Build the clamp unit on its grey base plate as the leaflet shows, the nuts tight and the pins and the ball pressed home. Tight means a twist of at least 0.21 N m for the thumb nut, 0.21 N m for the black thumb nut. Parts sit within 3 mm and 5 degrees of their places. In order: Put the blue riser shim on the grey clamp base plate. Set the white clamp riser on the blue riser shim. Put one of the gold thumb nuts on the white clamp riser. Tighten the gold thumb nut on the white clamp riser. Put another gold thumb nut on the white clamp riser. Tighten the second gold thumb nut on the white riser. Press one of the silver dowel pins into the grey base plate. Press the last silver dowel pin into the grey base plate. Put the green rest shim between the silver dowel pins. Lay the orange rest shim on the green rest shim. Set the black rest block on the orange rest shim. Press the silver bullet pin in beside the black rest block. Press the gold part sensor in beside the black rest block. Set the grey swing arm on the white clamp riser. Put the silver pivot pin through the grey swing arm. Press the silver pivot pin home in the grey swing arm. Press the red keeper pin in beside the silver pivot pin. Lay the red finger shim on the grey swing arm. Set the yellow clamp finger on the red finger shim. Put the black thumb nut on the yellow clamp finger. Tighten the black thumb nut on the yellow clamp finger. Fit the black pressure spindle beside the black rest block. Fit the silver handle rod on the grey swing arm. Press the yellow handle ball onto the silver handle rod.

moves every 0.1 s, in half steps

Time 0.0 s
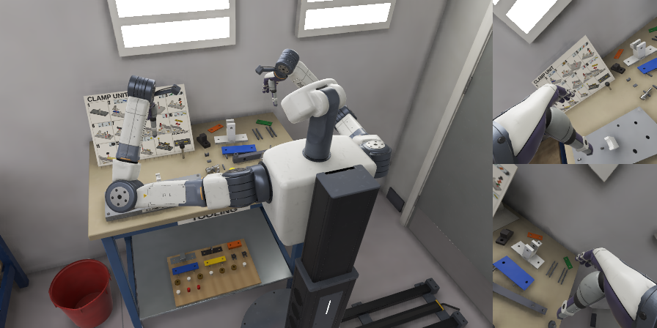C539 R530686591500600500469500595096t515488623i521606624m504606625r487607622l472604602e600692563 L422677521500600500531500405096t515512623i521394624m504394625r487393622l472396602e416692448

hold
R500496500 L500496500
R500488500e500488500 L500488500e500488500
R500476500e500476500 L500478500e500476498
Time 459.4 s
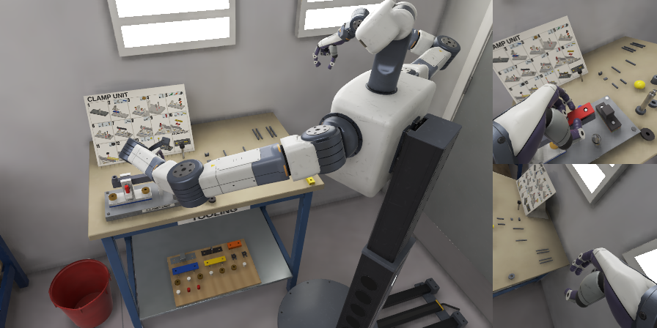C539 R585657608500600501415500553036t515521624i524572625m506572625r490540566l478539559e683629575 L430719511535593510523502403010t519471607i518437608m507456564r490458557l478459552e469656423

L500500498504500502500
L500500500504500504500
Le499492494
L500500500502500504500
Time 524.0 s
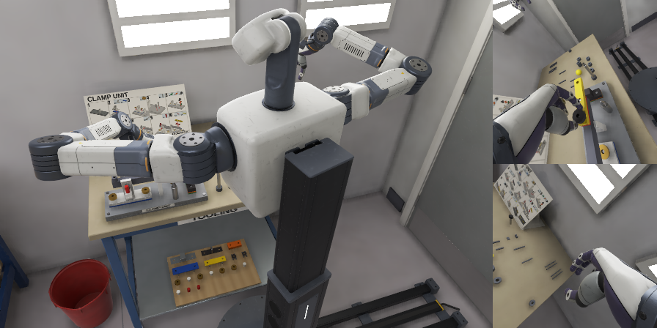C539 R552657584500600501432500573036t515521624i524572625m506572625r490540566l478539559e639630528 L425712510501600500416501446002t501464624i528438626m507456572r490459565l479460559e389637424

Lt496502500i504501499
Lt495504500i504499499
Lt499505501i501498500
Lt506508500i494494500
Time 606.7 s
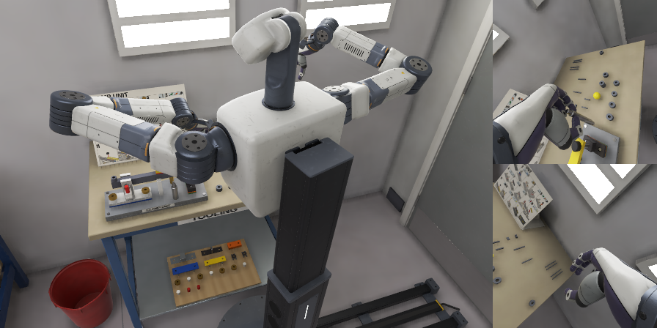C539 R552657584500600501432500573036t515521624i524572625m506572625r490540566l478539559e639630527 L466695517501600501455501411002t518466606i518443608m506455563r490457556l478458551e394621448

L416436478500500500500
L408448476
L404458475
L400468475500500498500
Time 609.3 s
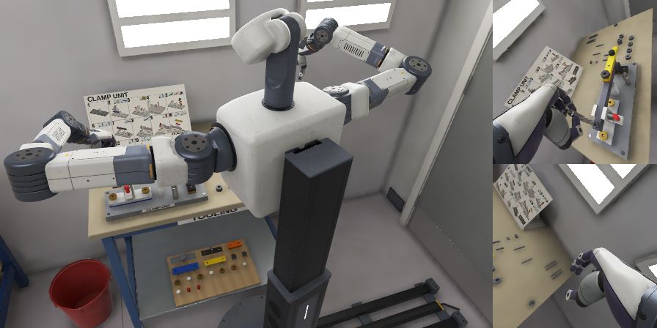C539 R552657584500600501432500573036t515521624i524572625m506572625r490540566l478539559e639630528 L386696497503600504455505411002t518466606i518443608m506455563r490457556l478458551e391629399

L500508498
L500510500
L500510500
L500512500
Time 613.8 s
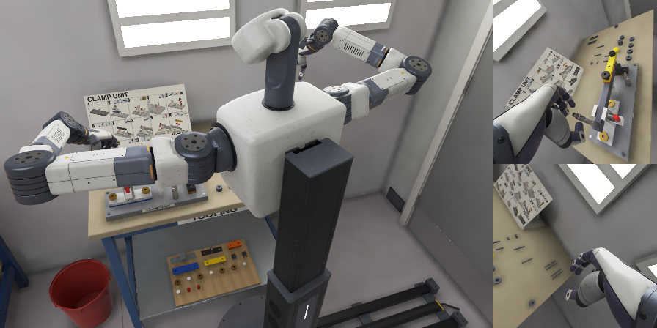C539 R552657584500600501432500573036t515521624i524572625m506572625r490540566l478539559e639630528 L386695497503600506455507411027t518480616i517422620m505455590r490459566l478461559e391630398

Lt500531507i506473504m501443536
Lt499520500i506486499m502454516
Lt498509499m501472502
hold
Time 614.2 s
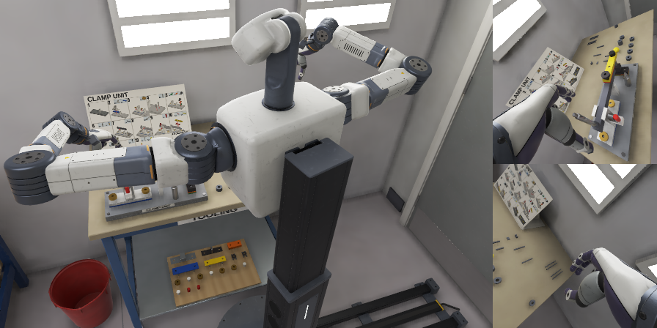C539 R552657584500600501432500573036t515521624i524572625m506572625r490540566l478539559e639630528 L386695497503600506455507411096t516512623i524395624m506398626r490459566l478461559e391630398

Lm500496499
hold
L500492500t500489501i500514501m500512500
L500480500t500484501
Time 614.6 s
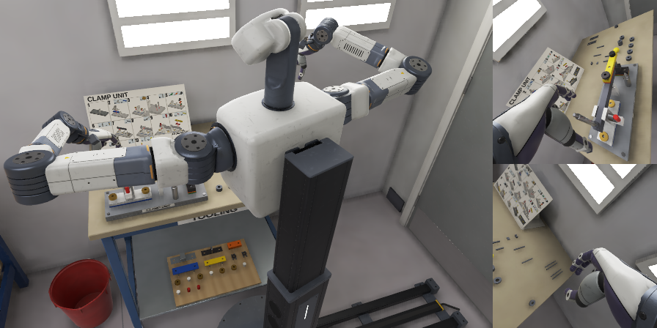C539 R552657584500600501432500573036t515521624i524572625m506572625r490540566l478539559e639630528 L386694497503600506455507411089t515506624i524404626m506401625r490459566l478461559e391630398

L513462506t500485501i500512500m500512500
L534446516t500488500i500510500m500512500
L561450527498500502500t500493500i500511500m500512500e499478512
L586472540t500494500i500504500m500510500e495476526
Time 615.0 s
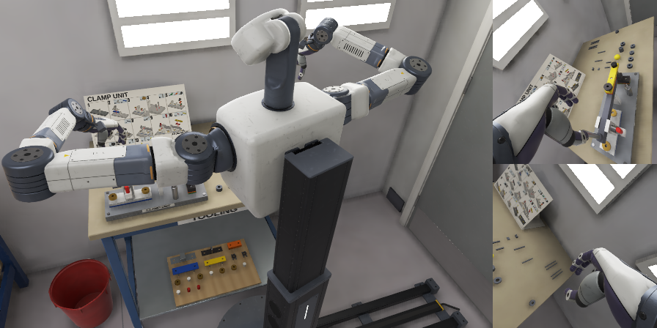C539 R552657584500600501432500573036t515521624i524572625m506572625r490540566l478539559e639630528 L395685501503600505455506411059t515491624i524418626m506416625r490459566l478461559e391627398

L602498546498500502500t500495500i500504500e493478542
L604516546t500495500m500501500
L600526545498500500500t500486499i499508499m500505499r500500498l500500498
L600530543498500500500t500497500i500502500m500503500r500501500l501500500
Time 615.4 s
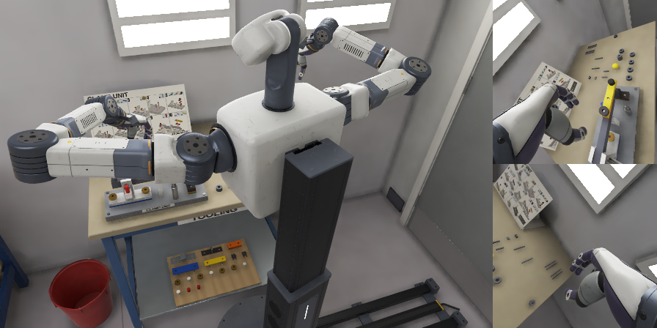C539 R552657584501600501432500573036t515521624i524572625m506572625r490540566l478539559e639631528 L416688510502600503455504411044t515481624i523423625m506421625r490459565l478461559e390624408

L600534543t500503500i500499500m501500500r500500501
L600534543500500500500m500498500l500500501e500480587
L602536546m500498500
L600534545500500502500i500499500
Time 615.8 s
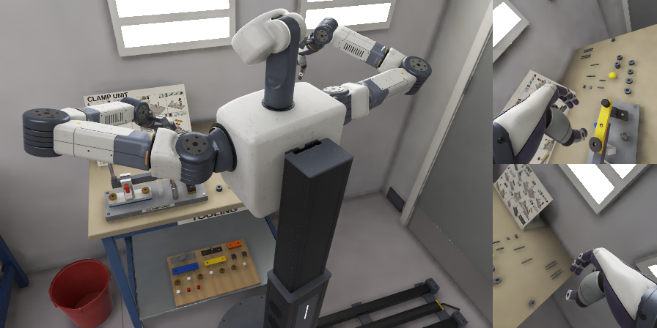C539 R552657584501600501432500573036t515521624i524572625m506572625r490540566l478539559e639630528 L436695519501600503455503411052t515487624i524420625m506420625r490459566l478461560e390620425

L600536543
L598536543498500500500
L598538543
L596540543
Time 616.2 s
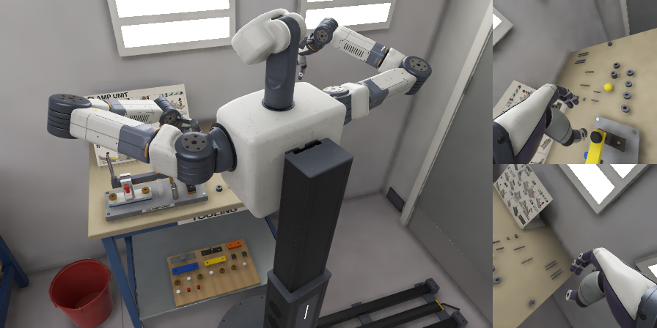C539 R552657584501600501432500573036t515521624i524572625m506572625r490540566l478539559e639630528 L456703528501600501455501411052t515487624i524420625m506420625r490459566l478461560e394622446

L594542543500498502500e537538597
L590544540
L586548540
L582554537500500500500
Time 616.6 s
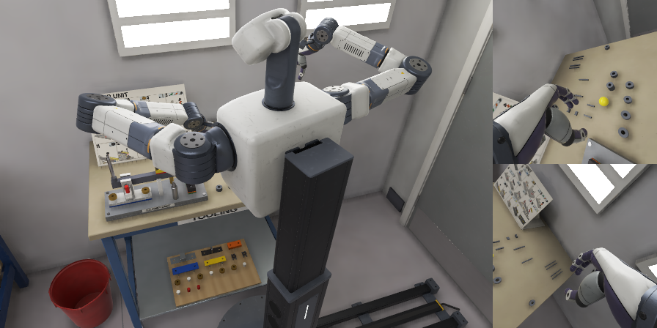C539 R552657584501600501432500573036t515521624i524572625m506572625r490540566l478539559e639630528 L475713537500600500455500411052t515487624i524420625m506420625r490459566l478461560e402632465

L577560535
L571568530500500500500e556562561
L560574525
L546576521500500502500
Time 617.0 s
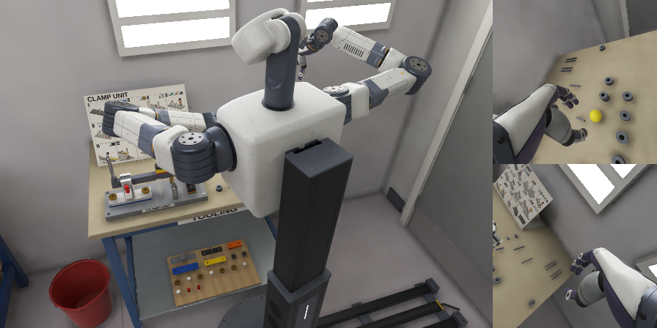C539 R552657584501600501432500573036t515521624i524572625m506572625r490540566l478539559e639630528 L488727543500600500455499411052t515487624i524420625m506420625r490459566l478461560e413644478

L531572514
L515562506
L504548500
L500532500
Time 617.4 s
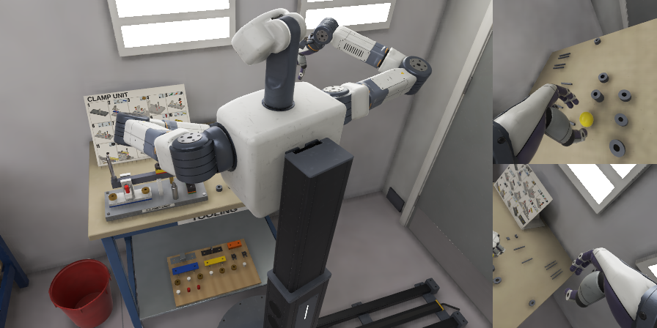C539 R552657584500600501432500573036t515521624i524572625m506572625r490540566l478539559e639630528 L491739544499600499455499411052t515487624i524420625m506420625r490459566l478461560e418655480

L500516500
L500506500
hold
hold
L500500500
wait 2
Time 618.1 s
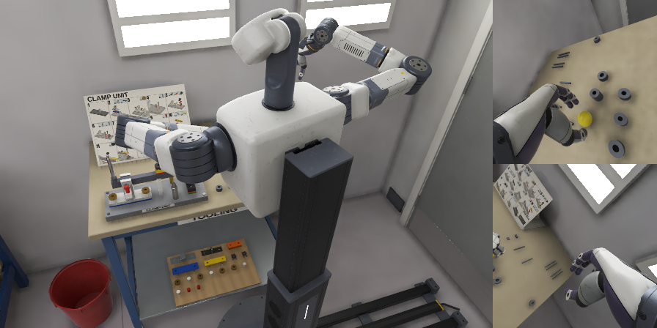C539 R552657584500600501432500573036t515521624i524572625m506572625r490540566l478539559e639630528 L491740544499600500455499411052t515487624i524420625m506420625r490459566l478461560e419656480

L500510500500500498500
L500522500
L500534500e508518499
L500536500e510518501
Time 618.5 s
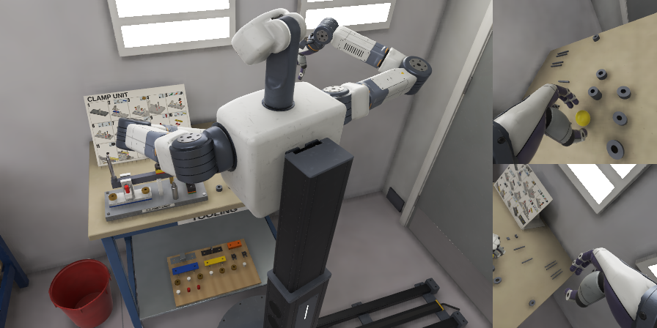C539 R552657584500600501432500573036t515521624i524572625m506572625r490540566l478539559e639630528 L492744544500600500455500411052t515487624i524420625m506420625r490459566l478461560e420659479

L500530502
L502518500
L502508500
hold
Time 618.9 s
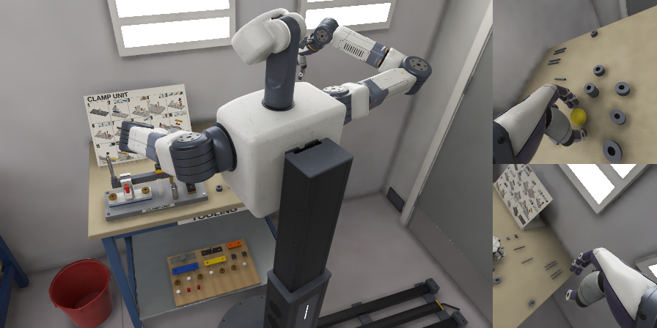C539 R552657584500600501432500573036t515521624i524572625m506572625r490540566l478539559e639630528 L492748544500600500455500411052t515487624i524420625m506420625r490459566l478461560e421661480

hold
Lt500494500i500506500m500506500
Lt500488500i500512500m500512500
Lt500488500i500512500m500512500
Lt500496500i500502500m500501500
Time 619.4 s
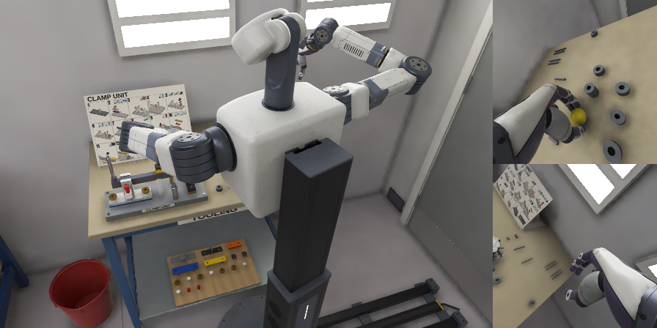C539 R552657584500600501432500573036t515521624i524572625m506572625r490540566l478539559e639630528 L492748544500600500455500411032t515477624i524430626m506430625r490459566l478461560e421662480

Lt501484496i499507498m500507498r500500498l501500498
Lt503469489i498515495m499514494r500500497
Lt504462484i498520494m499519492l501500497
L500498500t504465485r500500497
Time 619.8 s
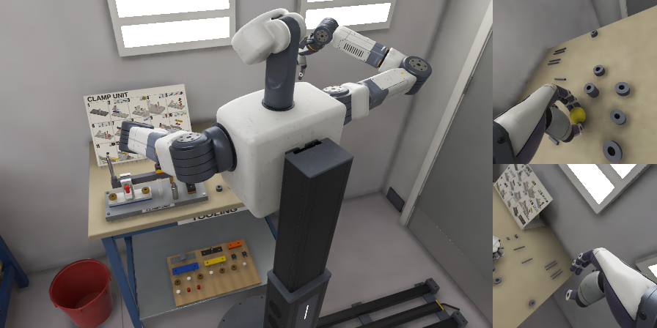C539 R552657584500600501432500573036t515521624i524572625m506572625r490540566l478539559e639630528 L492748544500600500455500411027t515473623i524431625m505431625r490460564l479461557e421661480

L500496500i498520494m500519493r500500497l500500498
L500488500t503469488i497519495m500518494r500500497l500500498
L500482500t503473490i497517495m500516494r500500497l500500498
L500478500t502477492i498513496m500512495l500499498
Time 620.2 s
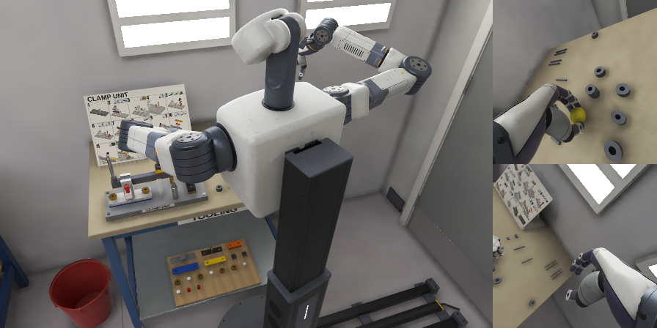C539 R552657584500600501432500573036t515521624i524572625m506572625r490540566l478539559e639630528 L492746544500600500455500411026t515473624i524432625m505432625r490460560l479461555e420660480

L500478500t501482495i498510498m501509497r500499497l500499498
L500480500t501486496i499508498m501507497l500499498
L500486500t501489497i499506498m500506498l500499498
L500494500t501490497m500506498r499499498
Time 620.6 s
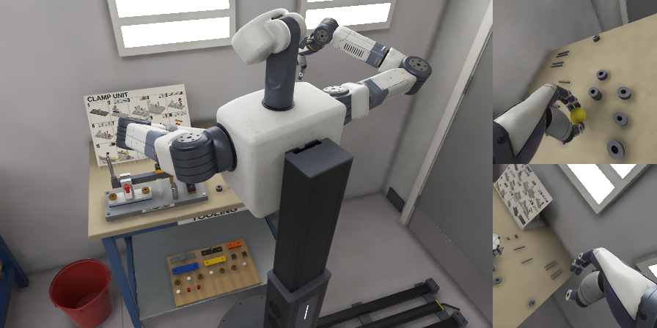C539 R552657584500600501432500573036t515521624i524572625m506572625r490540566l478539559e639630528 L492743544500600500455500411028t515474624i524432625m506431625r490459558l478459552e419658480

Lt501486497i499507498m500508498l500499499
Lt502479494i498510497m500511496r499499499
Lt503474492i498513497m500513495r500499500
hold
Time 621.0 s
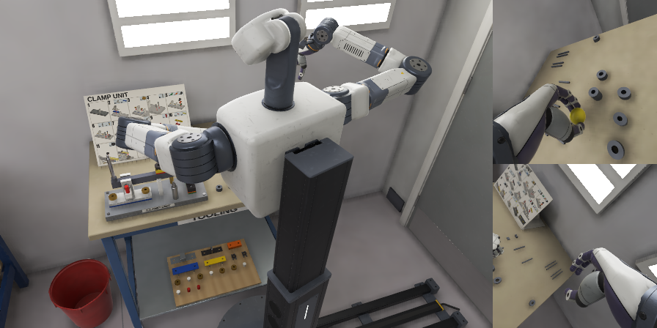C539 R552657584500600501432500573036t515521624i524572625m506572625r490540566l478539559e639630528 L492742544500600500455500411027t515474624i524432625m506432625r490458556l478458551e419658480

Lt503474492
Lt503475492
L500492500t502478493i498511497m499512496
L498480498t502480494i498510497m499511496r500499499
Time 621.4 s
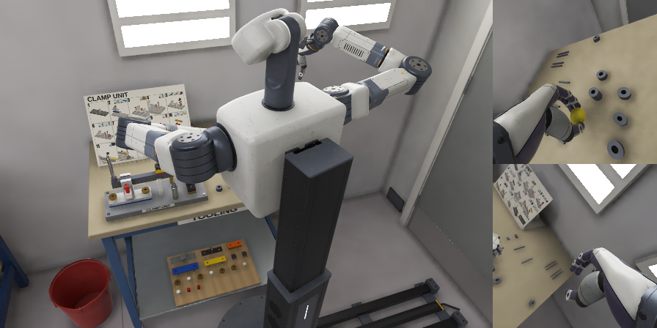C539 R552657584500600501432500573036t515521624i524572625m506572625r490540566l478539559e639630528 L492742544500600500455500411027t515474624i524432625m507432625r490458556l478458551e419657480

L491460495t502482495m500510497
L479436492t502483496i498509498m500509497e471446491
L462418484e460428481
L446416476t502483496e449422466
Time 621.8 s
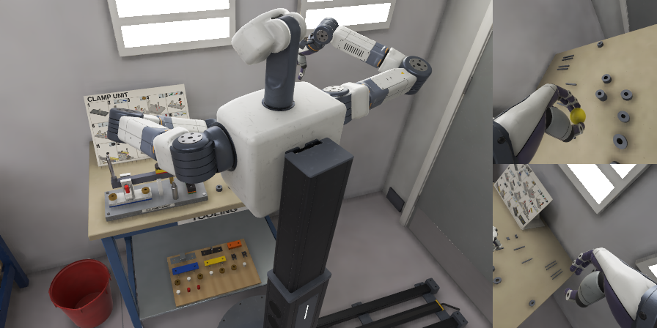C539 R552657584500600501432500573036t515521624i524572625m506572625r490540566l478539559e639630527 L487730542500600500455500411028t515475624i524432625m506432625r490457556l478458551e414648478

L435422469t502484496i499508498m500508497e445428452
L425428465t502485496e444424441
L418434463
L414440462t501486496i499507498m500507498
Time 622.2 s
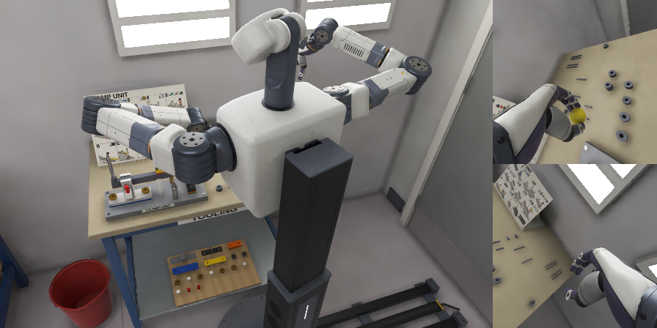C539 R552657584500600501432500573036t515521624i524572625m506572625r490540566l478539559e639630527 L473715536500600500455500411028t516475624i524432625m506432625r490457556l478458551e402633466

L414448460
L410450460t501485496
L408454457t501483496i499509498m500509497e469442414
L408456459t501481495
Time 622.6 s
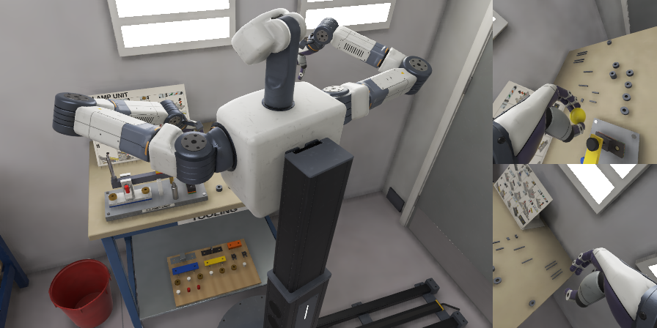C539 R552657584500600501432500573036t515521624i524572625m506572625r490540566l478539559e639630527 L457705528500600500455500411028t515475624i524432625m506432625r490457556l478458551e394622448

L406458457
L406460457t502482495
L408462457
L406462457t502483496
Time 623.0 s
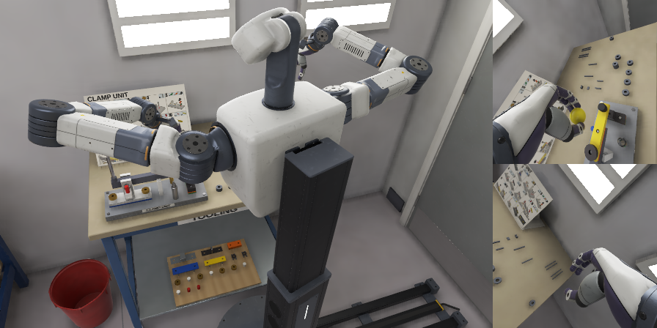C539 R552657584500600501432500573036t515521624i524572625m506572625r490540566l478539559e639629527 L435696518500600500455500410028t515474624i524432625m506432625r490457556l478458551e390618429

L406460459500502500500
L404460459e499512417
L406460457t502484496i498508498m500508497e504508428
L408460457t502485496
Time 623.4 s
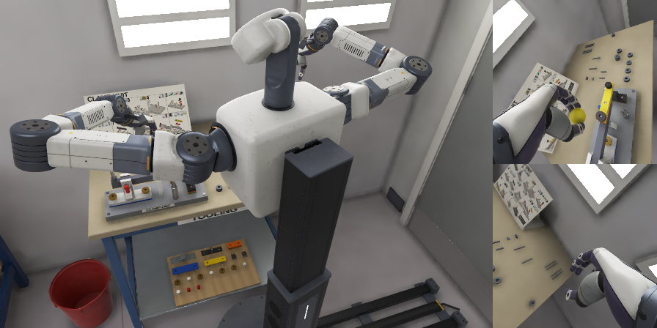C539 R552657584500600501432500573036t515521624i524572625m506572625r490540566l478539559e639630527 L418689511500600501455501411028t515474624i524432625m506432625r490457556l478458551e390620411

L408462459t501486496m500507497
L406466459498500500500
L410474460t501485496
L418484463t501483495m500508497
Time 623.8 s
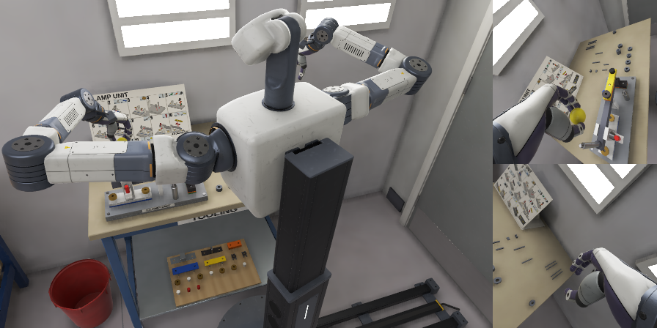C539 R552657584500600501432500573036t515521624i524572625m506572625r490540566l478539559e639630528 L397681501501600500455501411028t515475624i523432625m506432625r490457556l478458551e391623400

L433500470t502481495i499510497m500509497e504504480
L452518478e501504494
L471526489e500504496
L489524495
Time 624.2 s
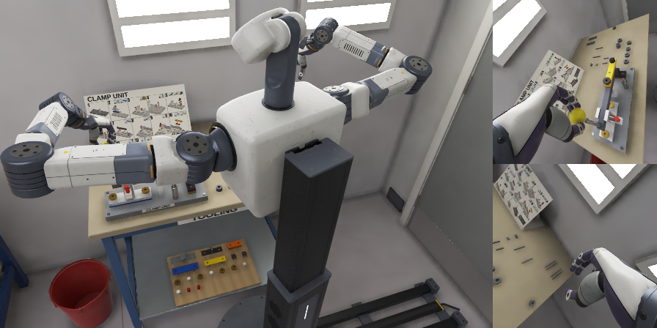C539 R552657584500600501432500573036t515521624i524572625m506572625r490540566l478539559e639630527 L387683496501600500455500411027t515475624i524432625m506432625r490457556l478458551e392625398

L498514500t502481495
hold
hold
hold
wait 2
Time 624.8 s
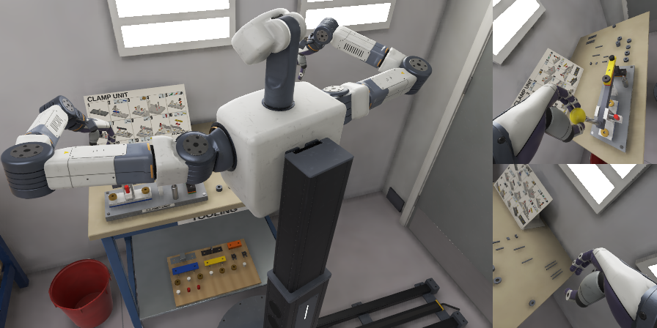C539 R552657584500600501432500573036t515521624i524572625m506572625r490540566l478539559e639630527 L386685496500600500455500411027t515475624i524432625m506432625r490457556l478458551e392625398

L502504500
L502506500
L502506500
hold
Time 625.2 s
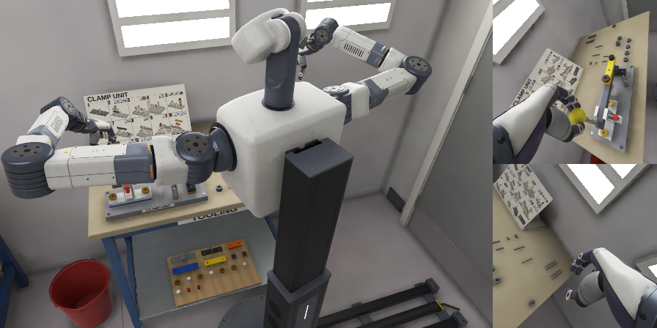C539 R552657584500600501432500573036t515521624i524572625m506572625r490540566l478539559e639630528 L387686496500600500455500411027t515475624i524432625m506432625r490457556l478458551e392625398

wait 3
L500502500
L498506502
L498512502
L500512500
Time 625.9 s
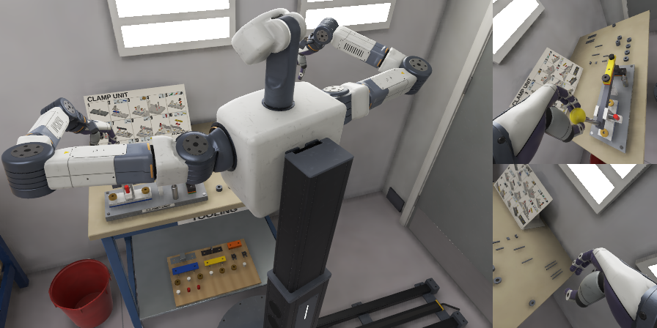C539 R552657584500600501432500573036t515521624i524572625m506572625r490540566l478539559e639630528 L386687496500600500455500411027t515475624i524432625m506432625r490457556l478458551e391626398

L500512500
L500512498
L500512500
L500508500
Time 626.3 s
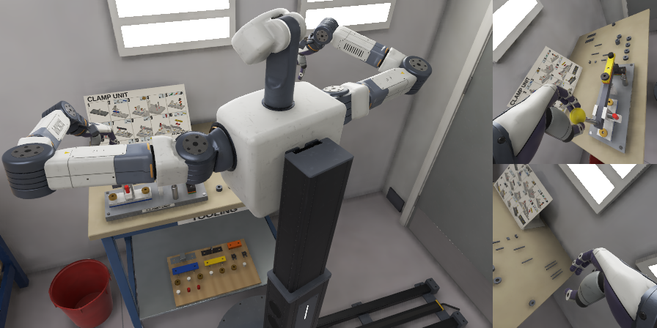C539 R552657584500600501432500573036t515521624i524572625m506572625r490540566l478539559e639630528 L386689496500600500455500411027t515475624i524432625m506432625r490457556l478458551e391626398

L500504500
hold
hold
Lt501486497i499507499m500506498
L500500498t500496499i500502499m500502499
